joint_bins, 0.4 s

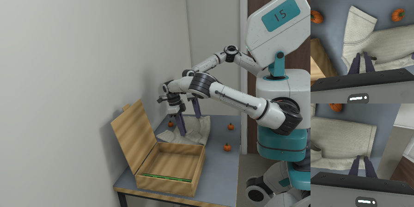R joints 122 25 -125 86 -52 81 43, 471 -155 36, -15 0 -99, 5 -100 0, 20. L joints 119 9 -126 71 -44 80 48, 497 71 36, -16 -1 -99, 6 -100 0, 17. Torso joints 195. Base. Camera 120 1075 609, 43 -83 -34, -90 -41 -14

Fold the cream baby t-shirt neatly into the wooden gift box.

137 130 132 128 127 131 129 50 139 127 125 127 131 128 126 40 128 128 128 128
